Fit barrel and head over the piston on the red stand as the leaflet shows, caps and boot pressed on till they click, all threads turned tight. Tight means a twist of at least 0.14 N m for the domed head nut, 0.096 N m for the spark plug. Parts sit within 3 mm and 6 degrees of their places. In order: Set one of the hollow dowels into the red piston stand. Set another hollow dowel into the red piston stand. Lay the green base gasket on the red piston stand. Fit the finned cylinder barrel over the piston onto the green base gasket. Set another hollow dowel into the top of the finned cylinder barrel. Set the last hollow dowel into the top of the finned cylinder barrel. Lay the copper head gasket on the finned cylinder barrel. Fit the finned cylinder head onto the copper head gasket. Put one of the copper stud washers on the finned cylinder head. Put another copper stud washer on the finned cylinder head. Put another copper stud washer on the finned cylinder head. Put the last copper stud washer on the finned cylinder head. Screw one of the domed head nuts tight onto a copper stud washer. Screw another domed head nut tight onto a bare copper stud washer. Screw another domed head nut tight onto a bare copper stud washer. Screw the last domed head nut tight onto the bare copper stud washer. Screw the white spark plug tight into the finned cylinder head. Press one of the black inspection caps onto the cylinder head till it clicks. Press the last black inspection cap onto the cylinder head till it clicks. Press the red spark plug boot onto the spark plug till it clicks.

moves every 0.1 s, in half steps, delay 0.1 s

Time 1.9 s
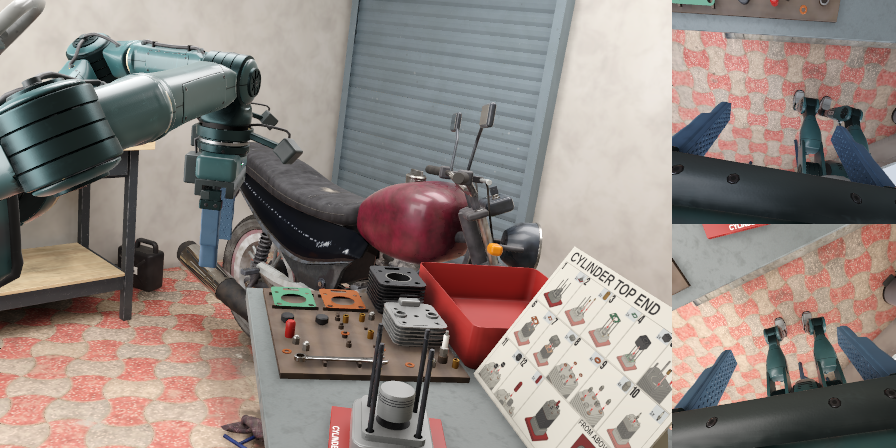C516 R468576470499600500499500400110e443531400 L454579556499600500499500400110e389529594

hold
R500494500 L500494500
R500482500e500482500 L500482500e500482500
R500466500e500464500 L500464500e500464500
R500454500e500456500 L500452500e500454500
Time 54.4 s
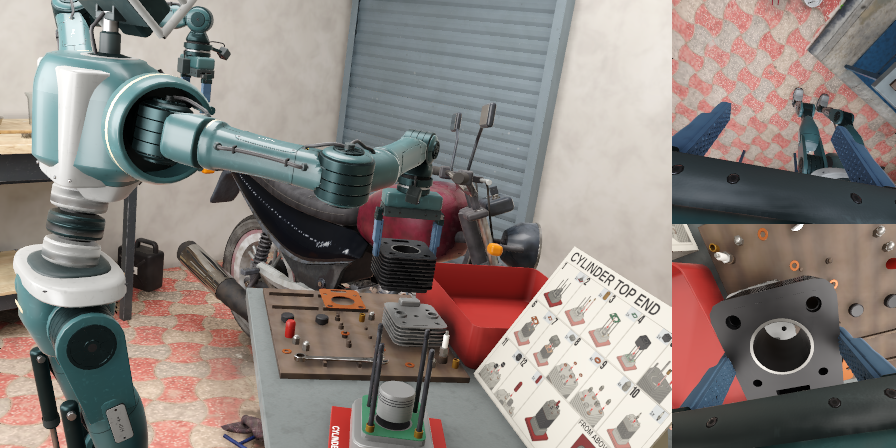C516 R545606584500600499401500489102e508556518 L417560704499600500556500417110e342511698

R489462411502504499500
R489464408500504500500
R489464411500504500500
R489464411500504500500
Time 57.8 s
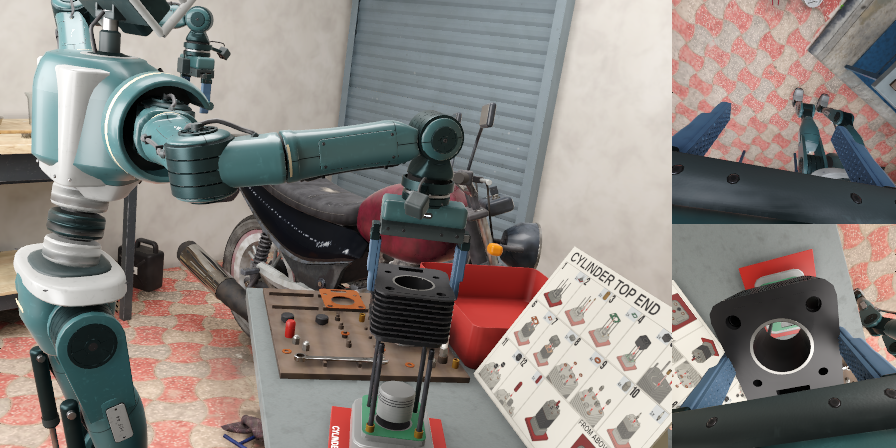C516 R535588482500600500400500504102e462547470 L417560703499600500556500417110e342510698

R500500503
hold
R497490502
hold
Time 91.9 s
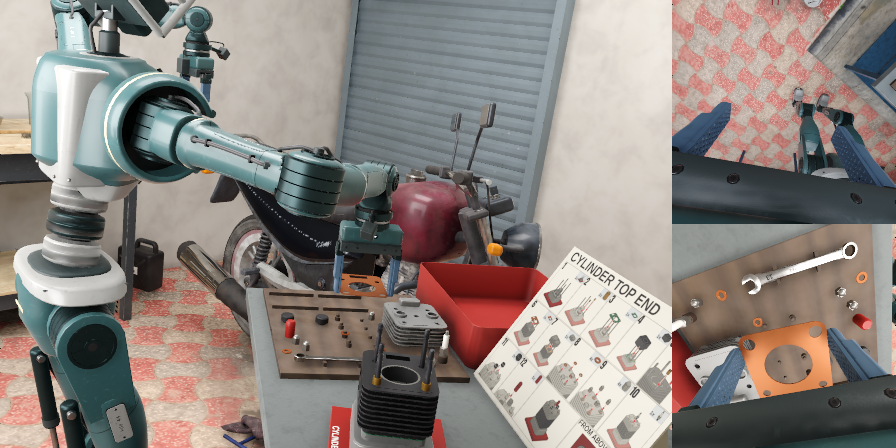C516 R526617559500600500400500491090e493554491 L417560704500600500556500417110e342511698

R510464386498506501500
R510464386498506501500
R510464383500504500500
R510462383500504500500
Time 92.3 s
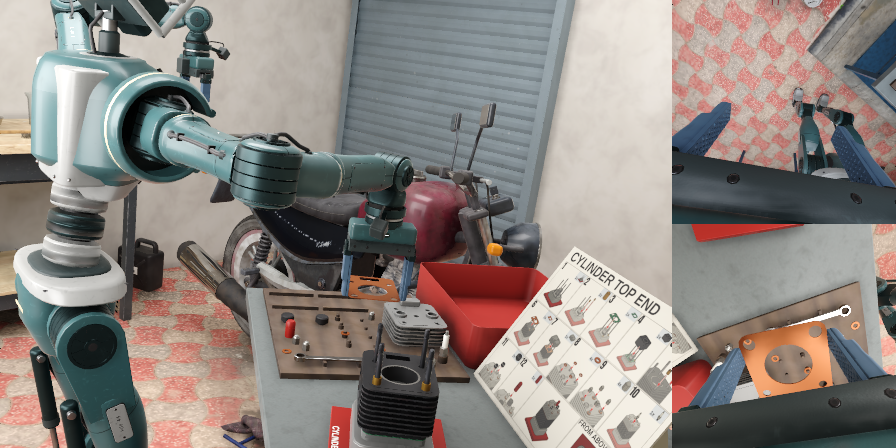C516 R529609533500600500400500495090e477549478 L417560704500600500556500417110e342511698

R510464386498506501500e443492463
R511466384500506500500
R511468384500506500500
R510474383
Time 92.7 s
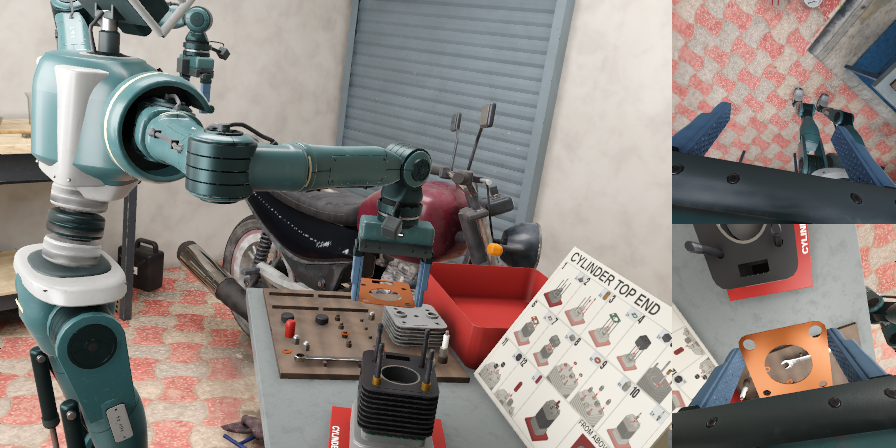C516 R531602508500600500400500499090e465547471 L417560704500600500556500417110e342511698

R511482380498504501500
R511490384498506501500e476504491
R511498390499506498500
R509506411499504498500
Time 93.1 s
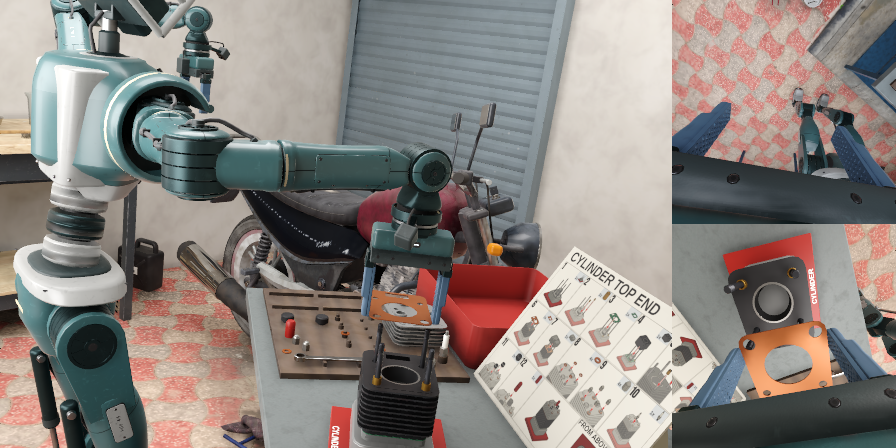C516 R534599482499600500400499503090e460547469 L417560704500600500556500417110e342511698

R506514444
R504514475
hold
R500500500
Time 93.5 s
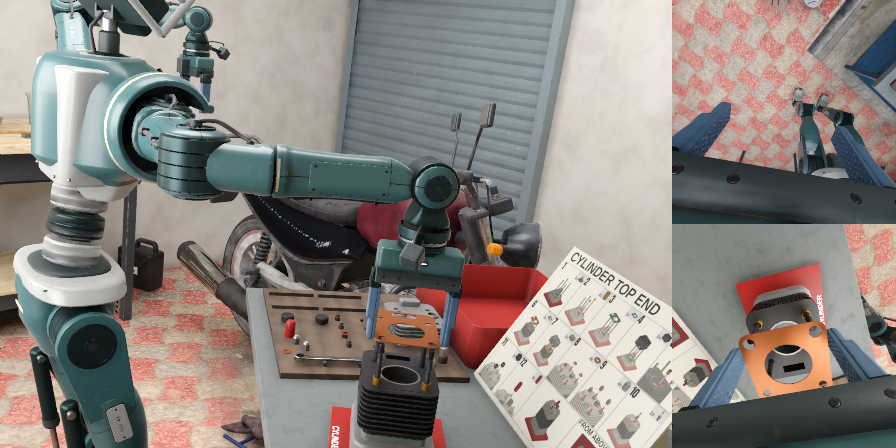C516 R535601474500600500400500504090e460547469 L417560704500600500556500417110e342511698

hold
hold
R500504500
R500508500499500498500
R500508500
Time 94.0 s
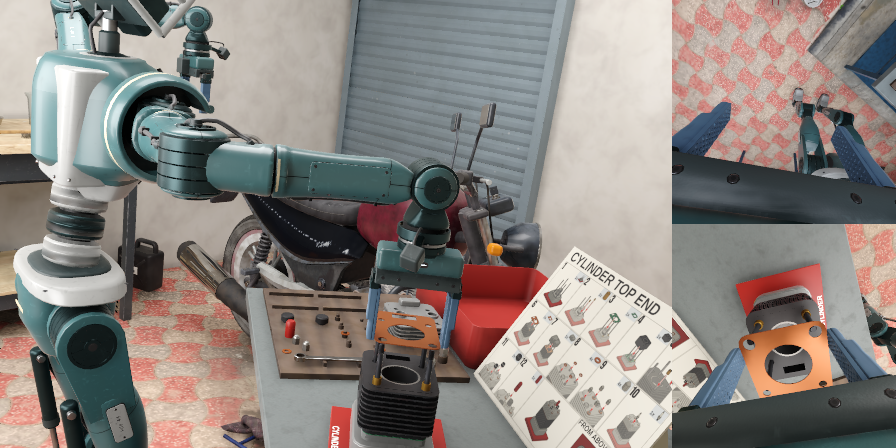C516 R535602474500600499400500504090e459547469 L417560704499600500556500417110e342511698

R500504500
R501502502
hold
hold
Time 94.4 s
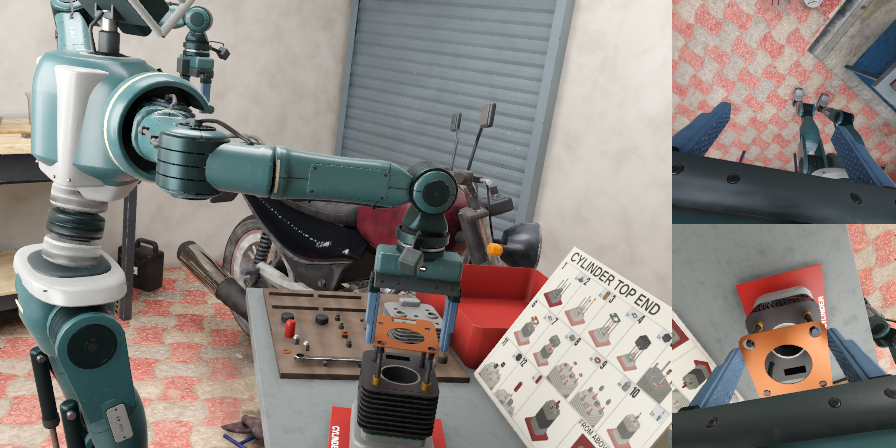C516 R535603474500600499400500504090e459547469 L417560704499600500556500417110e342511698

R502500499
R500502500
R498502501
R498504501
R500506500
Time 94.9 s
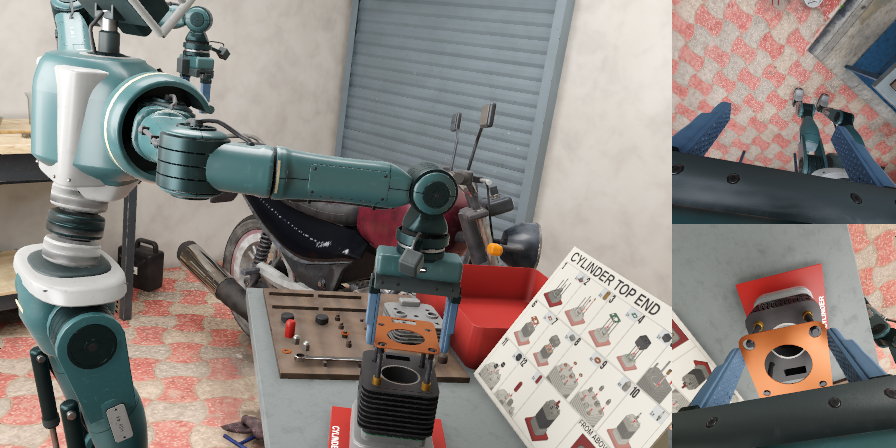C516 R535603474500600499400500504090e459547469 L417560704499600500556500417110e342511698

hold
R500502500
hold
hold
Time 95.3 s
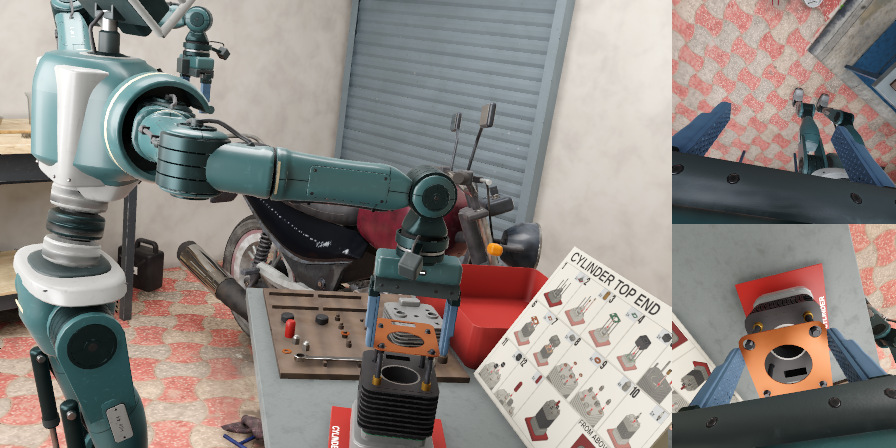C516 R535604474500600499400500504090e459547469 L417560704500600500556500417110e342511698

R500508500503500500500
R500520500507500500500
R500534500509500498500
R500540500512500499500
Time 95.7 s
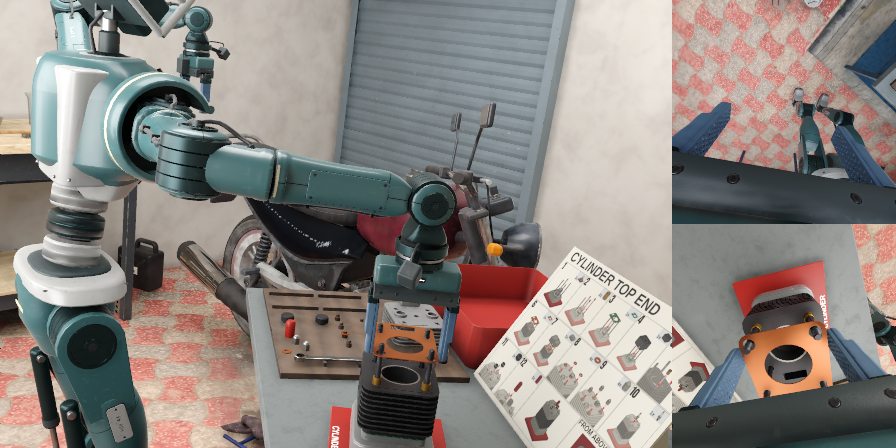C516 R535609474501600503400500504090e459547469 L417560704500600500556500417110e342511698

R500534500510500500500
R500520500
R500508500502500499500
hold
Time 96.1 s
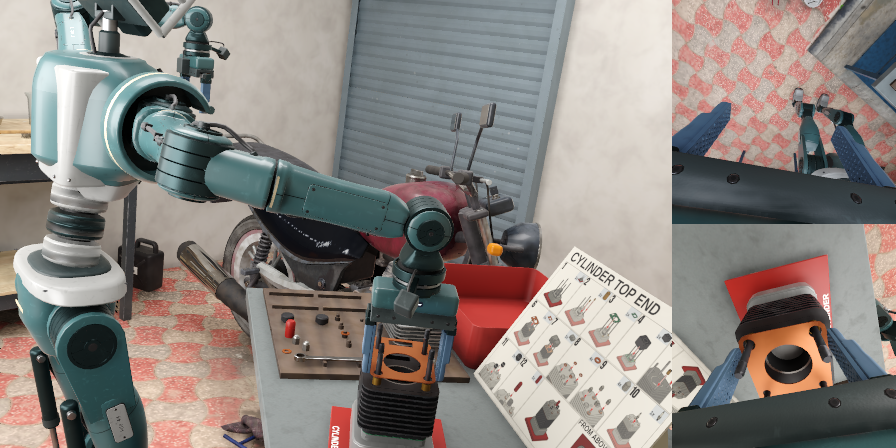C516 R535614474501600508400500504090e460547469 L417560704500600500556500417110e342511698

R500500500
hold
hold
R500504500
R499508498
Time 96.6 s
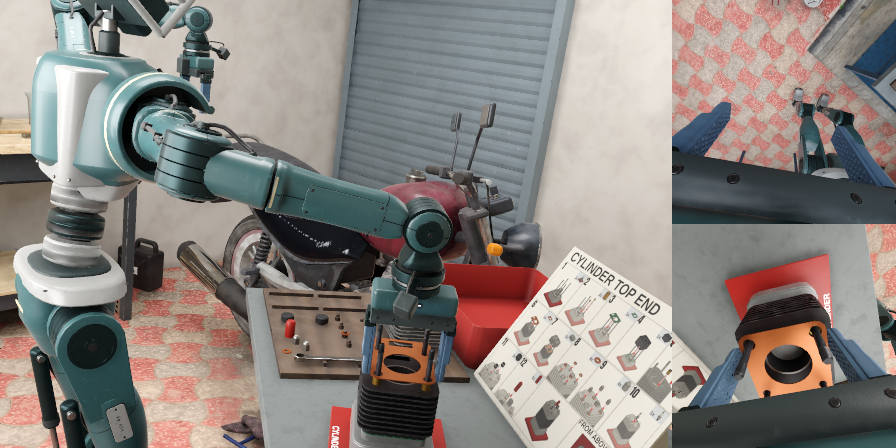C516 R535614474501600508400501504090e460547469 L417560704500600500556500417110e342511698

R499506498
R500502500
R501502502
R500502503
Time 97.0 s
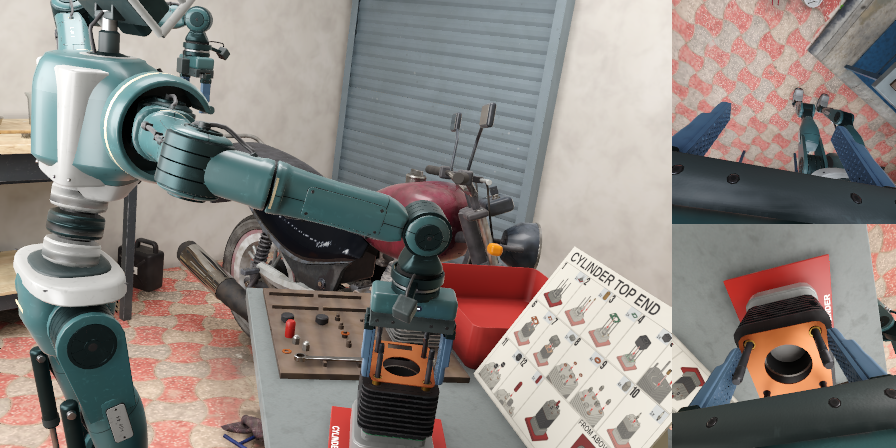C516 R535615474501600508400501504090e460547469 L417560704500600500556500417110e342511698

R498502501
R499502498
R498500501
R501500504
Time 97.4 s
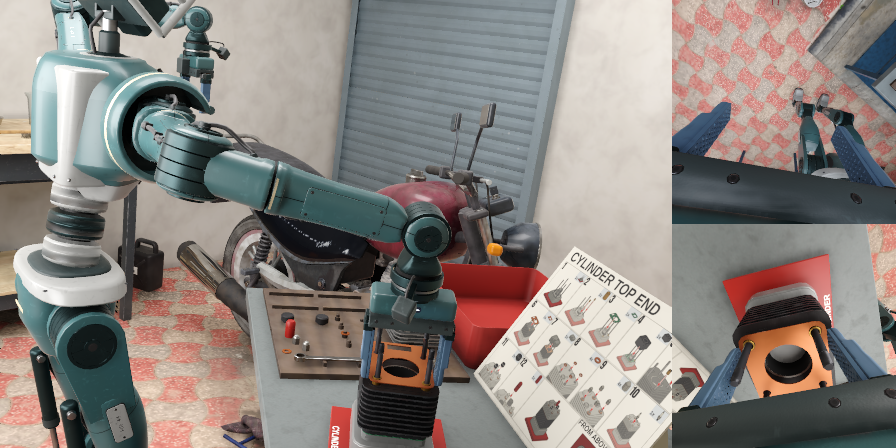C516 R535616474501600508400501504090e460547469 L417560704499600500556500417110e342511698

R502500503498498501500
R501502502496498501500
R500504500494500499500
R499504498493500500500
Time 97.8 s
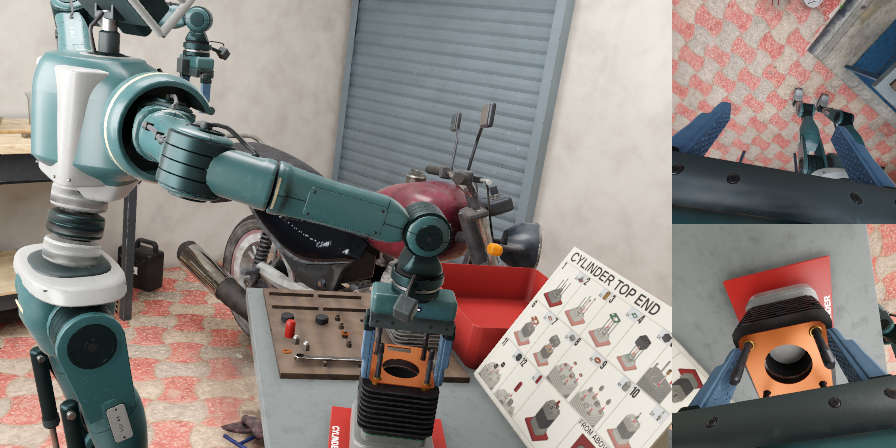C516 R535616474501600505400501503090e460547469 L417560704499600500556500417110e342511698

R499504498491500502500
R500504500493500500500
hold
hold
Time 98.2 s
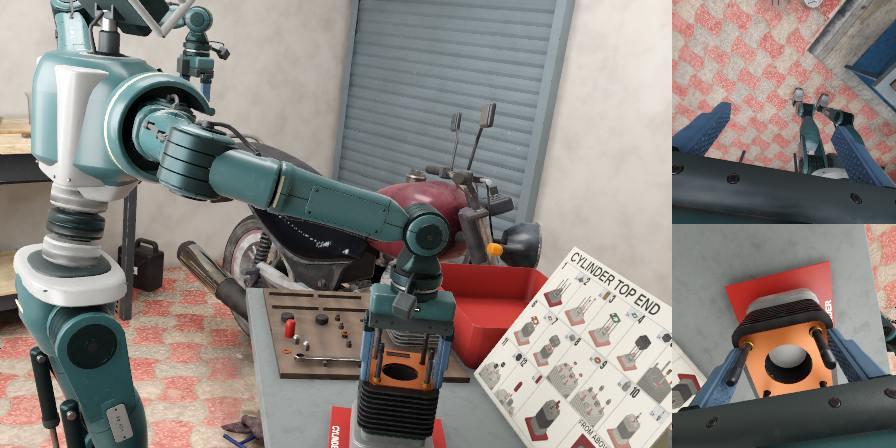C516 R535617474500600500400500503090e461547469 L417560704500600500556500417110e342511698

hold
R500500500498500501519
hold
hold
hold
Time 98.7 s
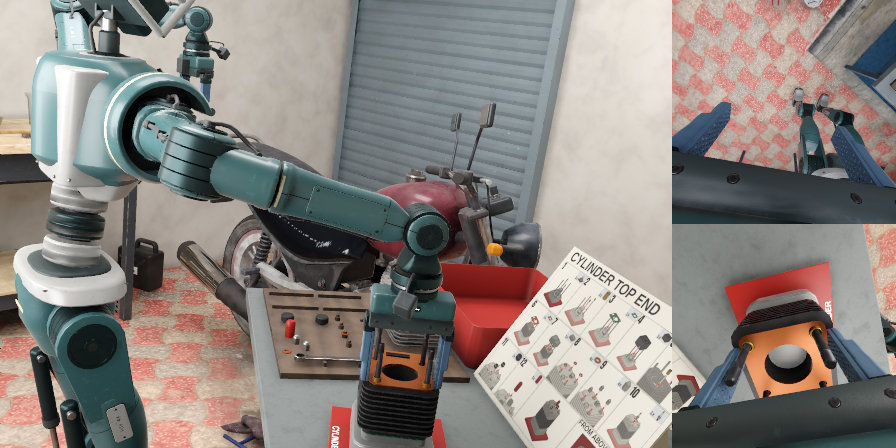C516 R535617474500600499400500503090e461547469 L417560704499600500556500417110e342511698

hold
hold
hold
hold
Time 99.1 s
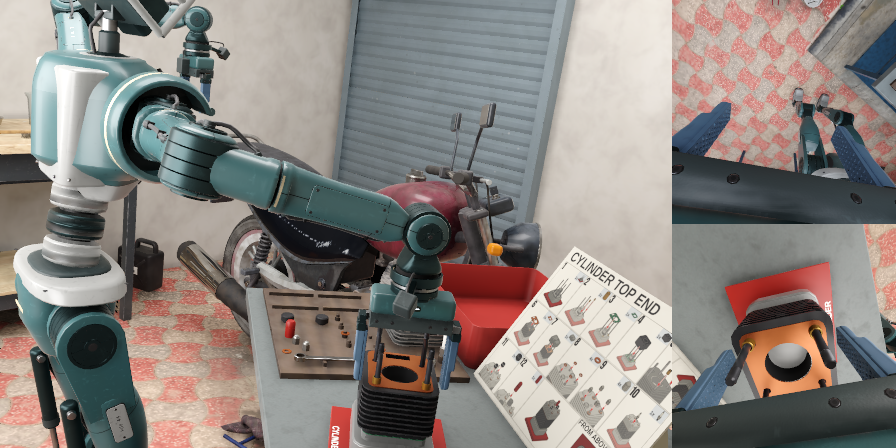C516 R535617474500600499400500503109e461547469 L417560704500600500556500417110e342511698

R500494500
R500482500
R500460503e490502497
R500436510e490502497
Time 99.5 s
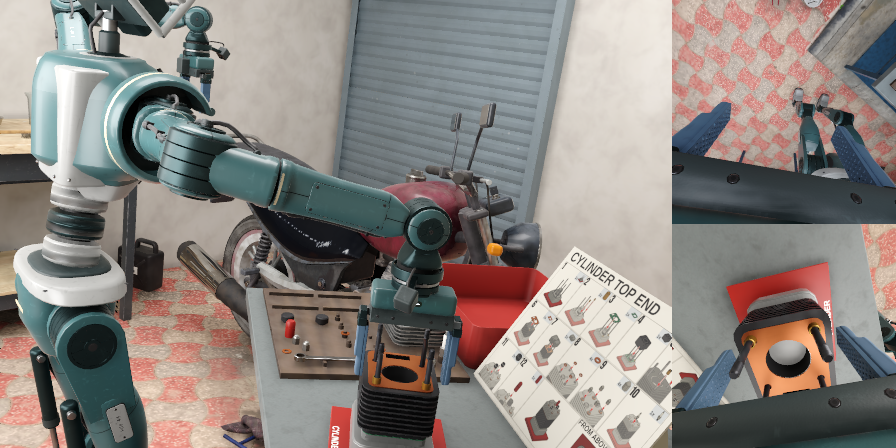C516 R535613475500600499400500503109e460547469 L417560704499600500556500417110e342511698

R500428520e496504498
R501438532500502500500
R502456533
R502474526501500502500
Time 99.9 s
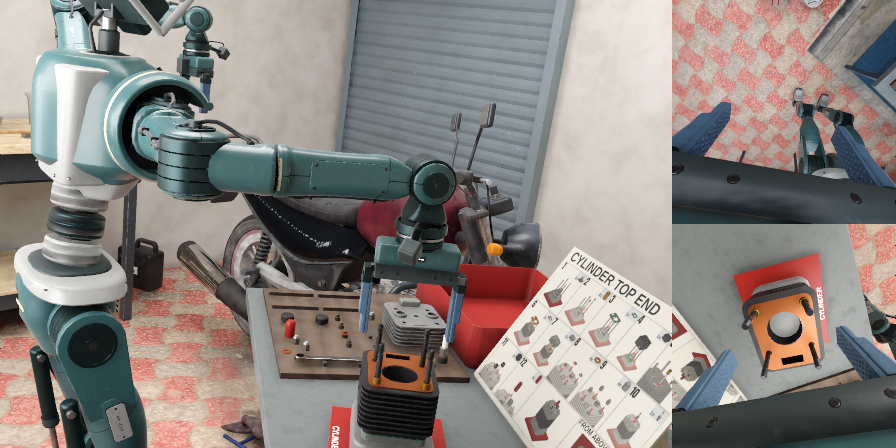C516 R535600480500600499400501504109e460547469 L417560704500600500556500417110e342510698

R501488514
R502496506
hold
R500500500
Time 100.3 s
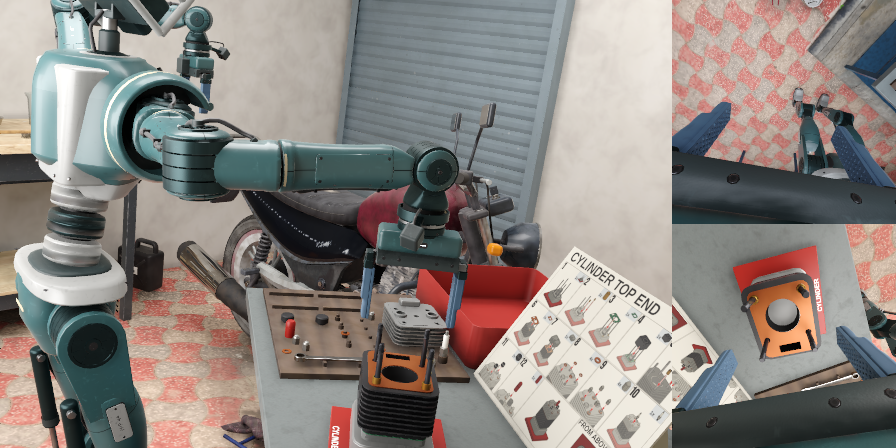C516 R535597482500600500400500504109e461547469 L417560704499600500556500417110e342510698

hold
R501500512
R505502531500498500500
R512508560500496500500
R518514591500496500500
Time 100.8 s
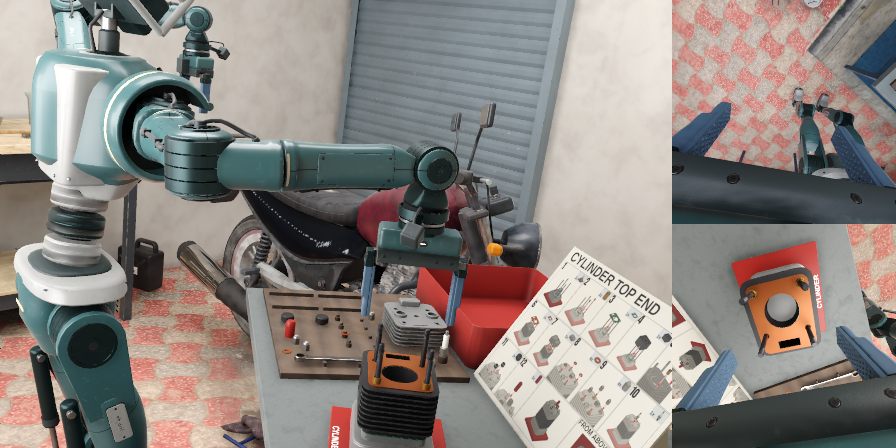C516 R536598487500600500400500503109e463547470 L417560704500600500556500417110e342510698

R522518611500494500500
R524522617500494500500
R524526617500494500500
R523528615500492500500
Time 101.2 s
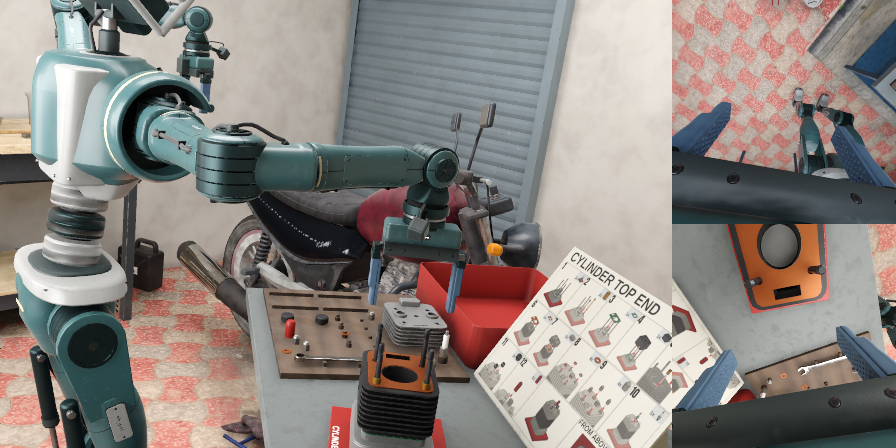C516 R540602511500600500400500499109e476548477 L417560704500600500556500417110e342510698

R523532615502492499500
R523532615502494499500
R523534615500494500500
R523536612500494500500
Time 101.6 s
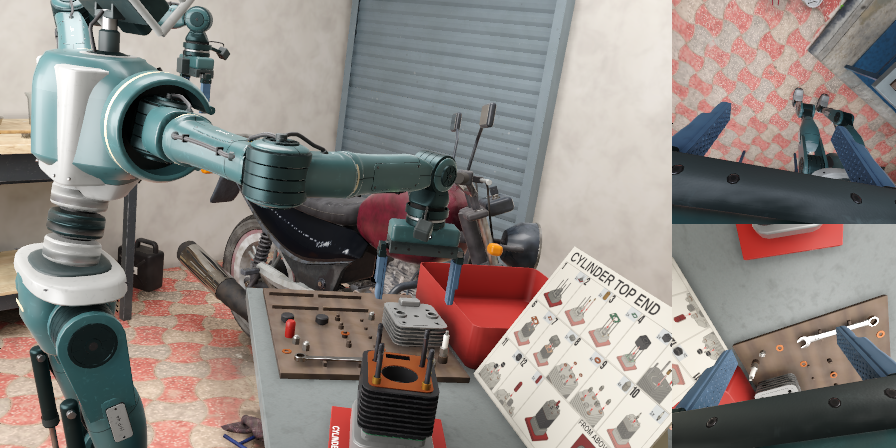C516 R545609537500600500400500493109e490552489 L417560704500600500556500417110e342510698

R523540612500494500500
R523542612500494500500
R522544611502494499500e550516585
R523546608502494499500e543518588
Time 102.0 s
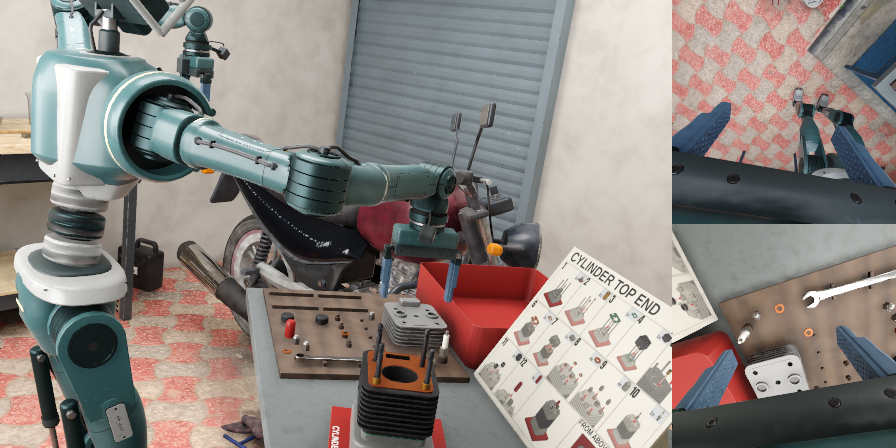C516 R549617559499600499401499489109e500556502 L417560704500600500556500417110e342510698

R522544603500494497500
R518546599500494500500
R516540578500494500500
R509532548
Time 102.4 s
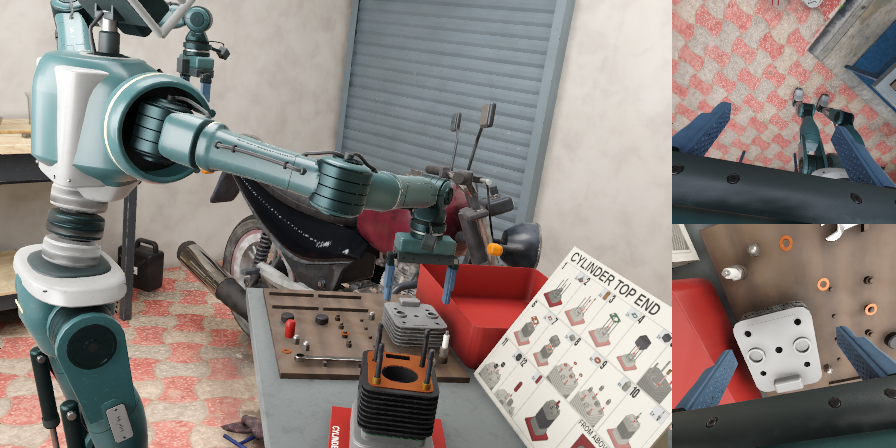C516 R554629584499600499401499484109e509562527 L417560704500600500556500417110e342511698

R505520524
hold
hold
hold
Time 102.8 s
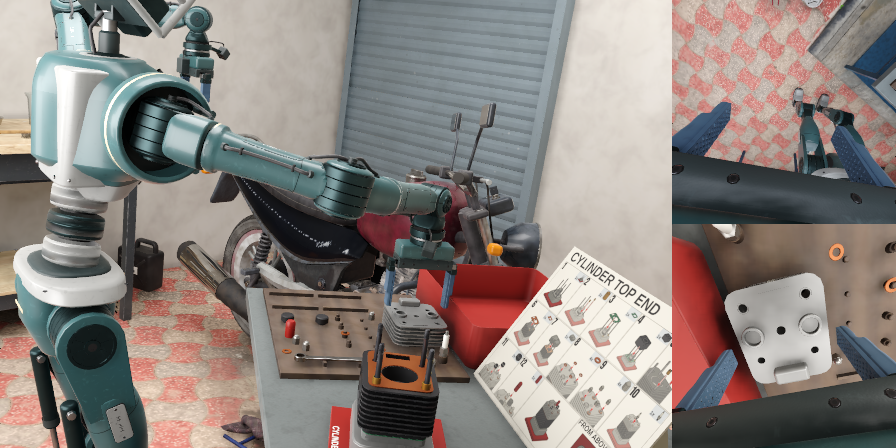C516 R555632589500600499401499484109e510563530 L417560704500600500556500417110e342511698

hold
R502510499
R502520499
R500534500
R500540500
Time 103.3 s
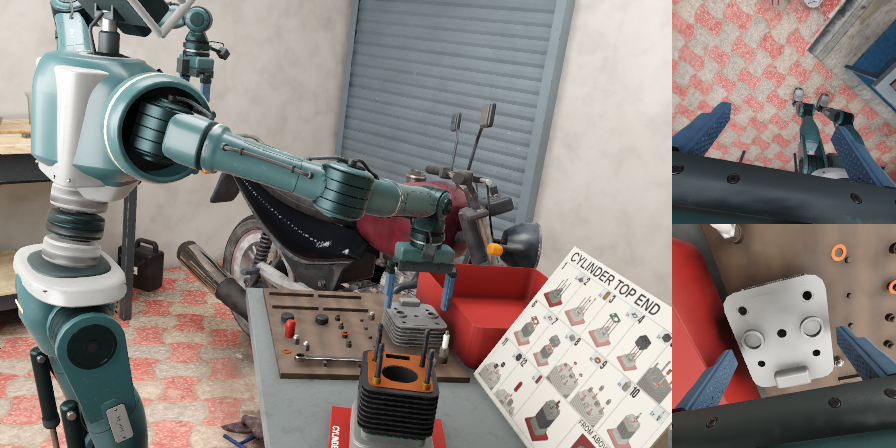C516 R555635588500600500401500484109e509565531 L417560704500600500556500417110e342511698

R500534500
R500522500
hold
R500502500502500499500
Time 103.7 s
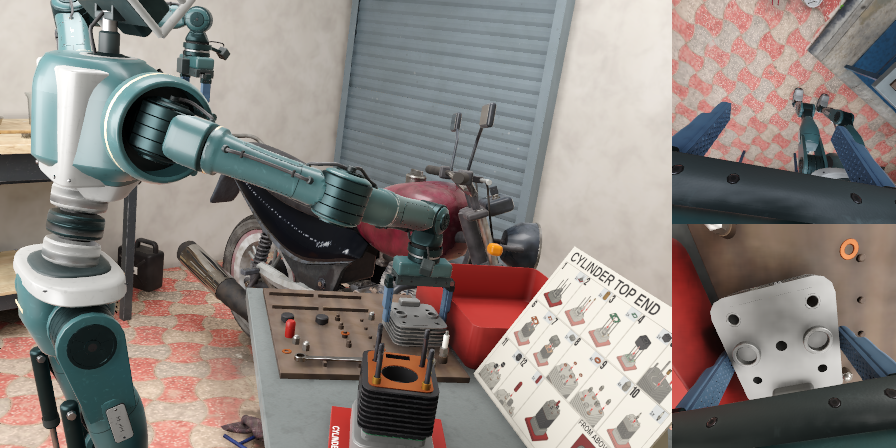C516 R555642588499600499401499484109e509567532 L417560704500600500556500417110e342511698

hold
hold
R500500500500500500480
hold
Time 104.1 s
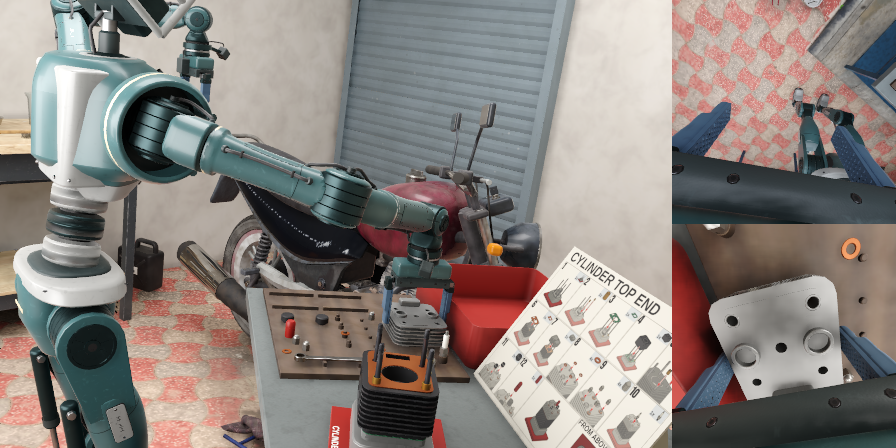C516 R555642588500600500401500484109e509567532 L417560704500600500556500417110e342511698

hold
hold
R500496500
R499480498
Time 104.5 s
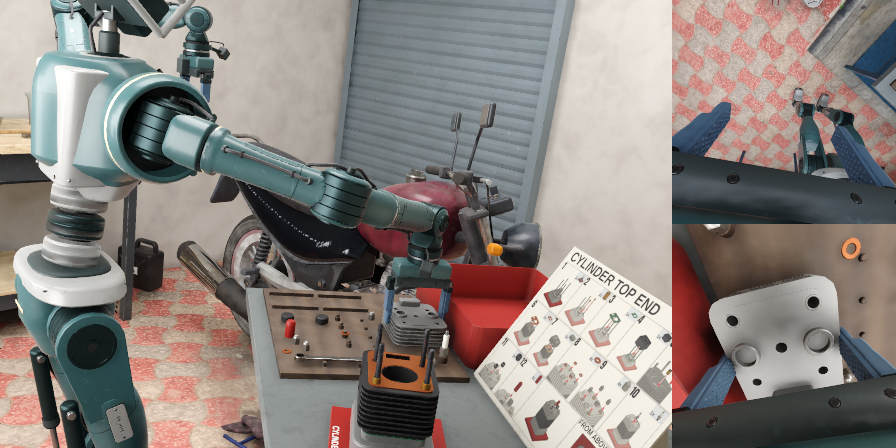C516 R555642588500600500401500484102e509567532 L417560704500600500556500417110e342511698

R497456492
R497424480
R493400463502502499500
R488406444500504500500
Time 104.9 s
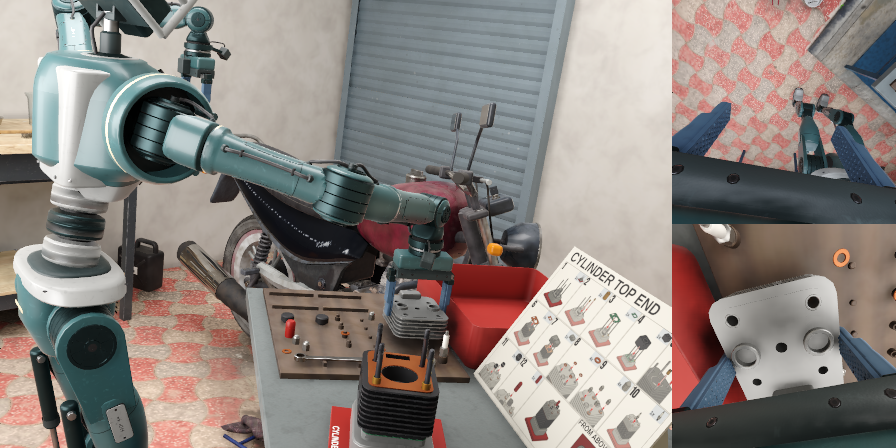C516 R554632585500600500401500484102e509562524 L417560704499600500556500417110e342511698

R486422431500504500500
R483438420500504500500
R482444419500506500500
R481450414500506500500
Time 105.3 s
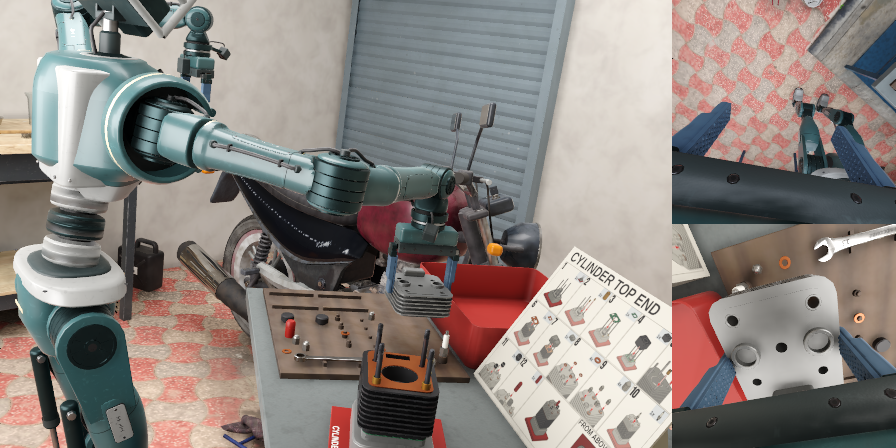C516 R552617569500600500401500487102e504556508 L417560704499600500556500417110e342511698

R482452411500506500500
R482454411
R483456413502504499500
R481456414502506499500
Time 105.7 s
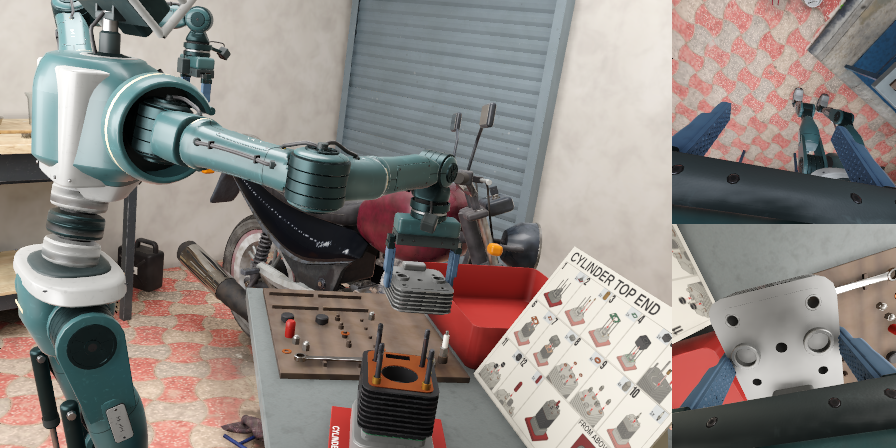C516 R548610552500600499401500490102e497553497 L417560704499600500556500417110e342511698

R480456413500506500500
R482454411500506500500
R482454411500506500500
R482456411
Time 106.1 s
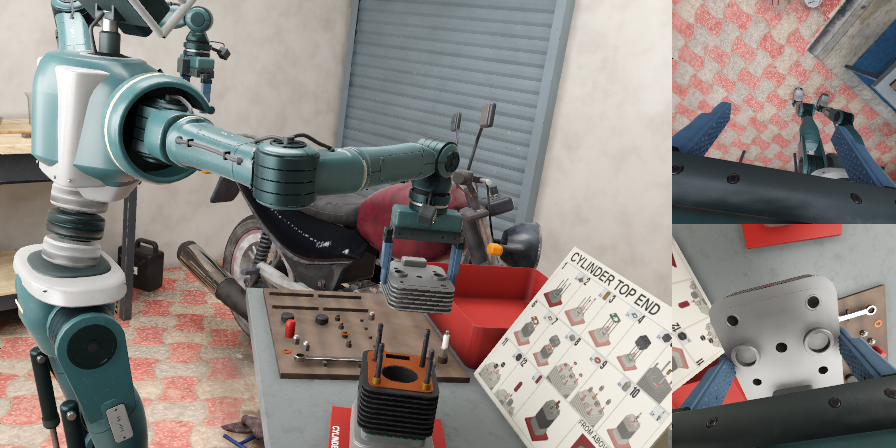C516 R544600530500600500400500495102e483550482 L417560704499600500556500417110e342511698

R480460413500504500500
R481464410500506500500
R481468407500506500500
R480474405500506500500
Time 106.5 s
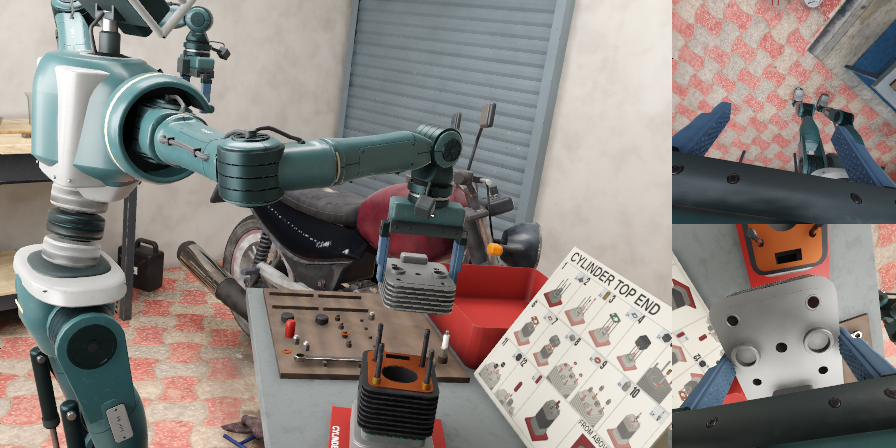C516 R541594513500600500400500498102e475549476 L417560704499600500556500417110e342511698

R480482405500506500500e457502475
R479490408500506500500
R481496417500506500500
R486502438498504501500
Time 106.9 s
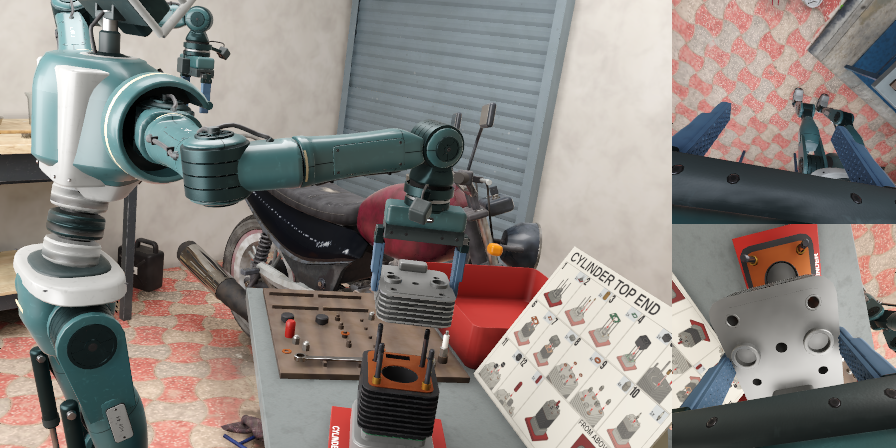C516 R537592489500600501400500503102e463548470 L417560704499600500556500417110e342511698

R492504466
R496500488
hold
R498492501
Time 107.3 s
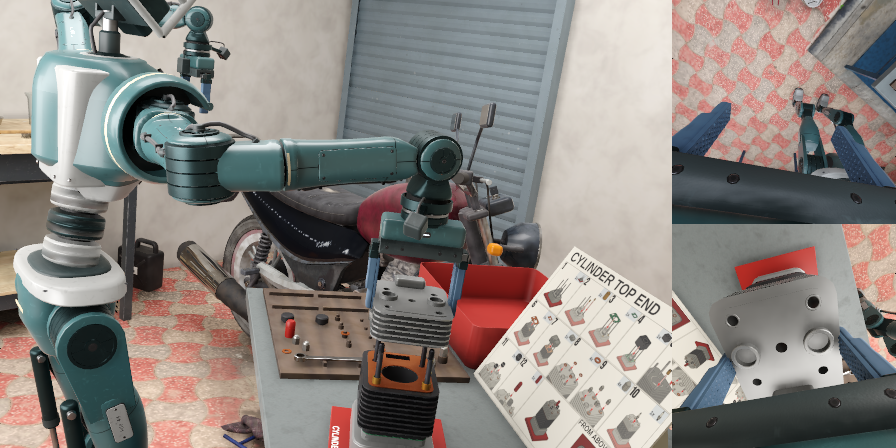C516 R535594482499600500400499504102e462548470 L417560704499600500556500417110e342511698

hold
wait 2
R497490502
hold
R497490502
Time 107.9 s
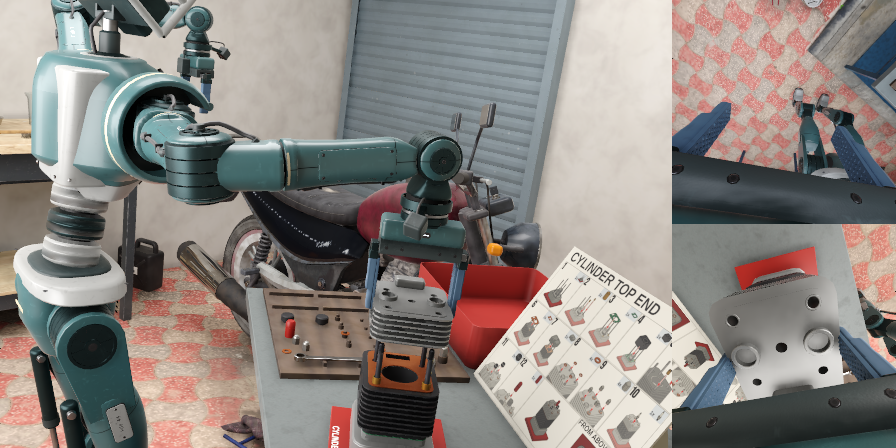C516 R535594482499600500400499504102e462548470 L417560704499600500556500417110e342511698

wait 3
R498496501
R498502501499500498500
R498504501
R498502501
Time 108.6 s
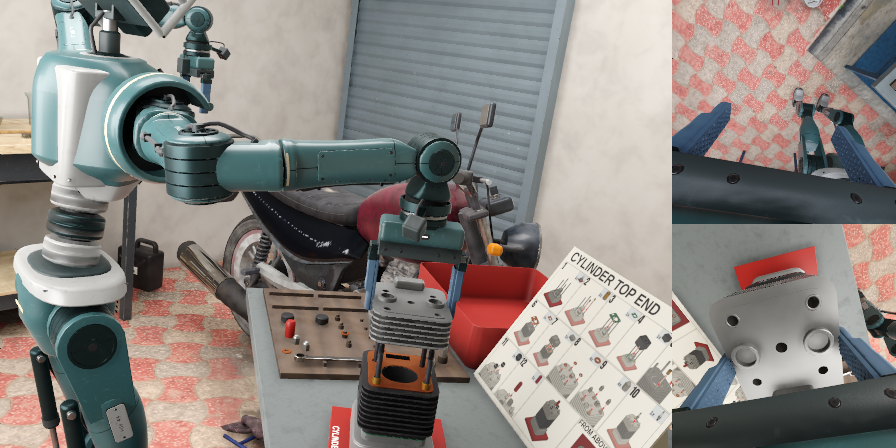C516 R535595482500600499400500504102e461548469 L417560704499600500556500417110e342511698

R498498501
R498494501
hold
hold
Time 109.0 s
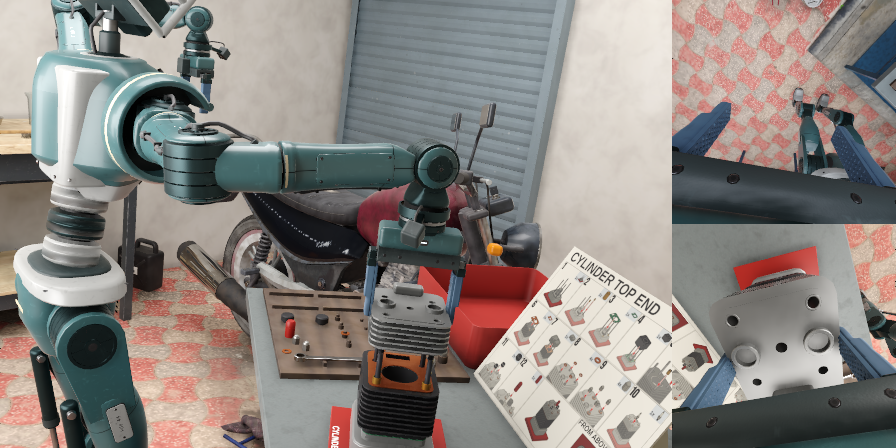C516 R535597482500600499400500504102e461548469 L417560704499600500556500417110e342511698

R498506501
R500524503
R498536501
R498538501
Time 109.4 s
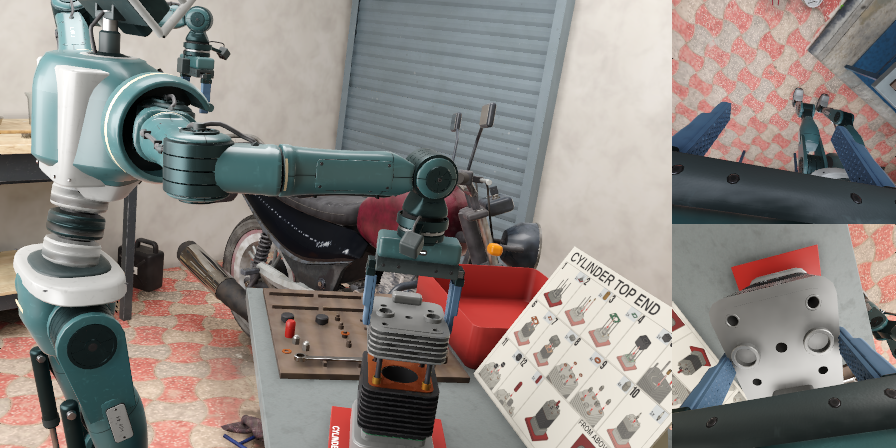C516 R535603482500600499400500504102e461548469 L417560704499600500556500417110e342511698

R498528501
R498512501
R498504501
R498502501
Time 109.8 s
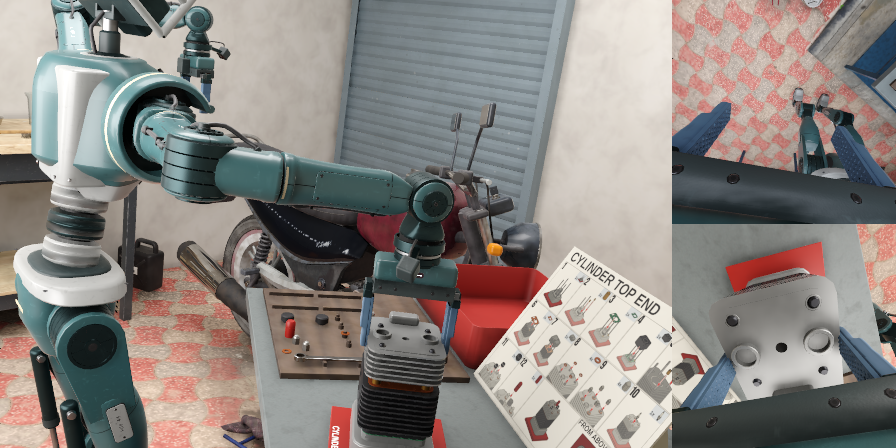C516 R535609482500600499400500504102e461547469 L417560704499600500556500417110e342511698

R500502503
R498500501
hold
R498496501
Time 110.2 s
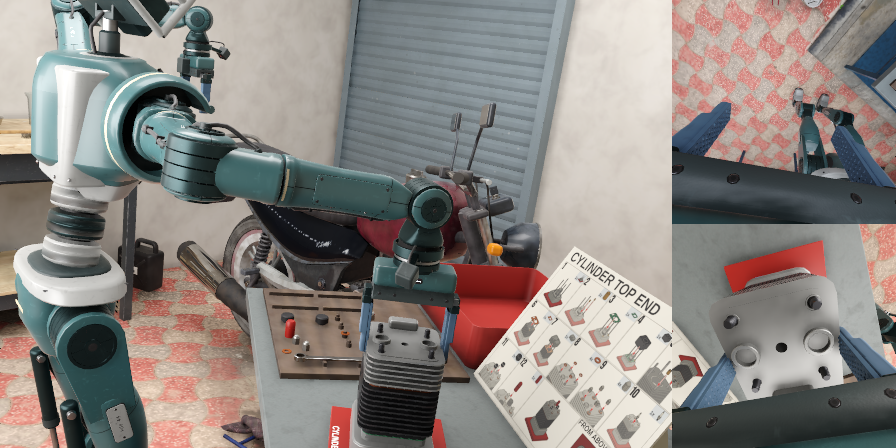C516 R535610482500600500400500504102e461547469 L417560704499600500556500417110e342511698

hold
hold
R498492501500500500500
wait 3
R500498500500500500510
R500498500500500500507
R498500501
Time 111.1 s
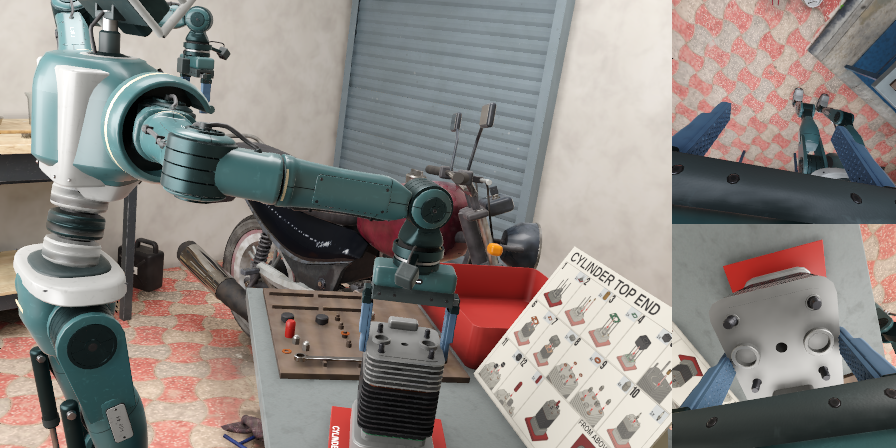C516 R535610482500600500400500504110e461547469 L417560704500600500556500417110e342511698

hold
R499498498
R497484500
R498468501
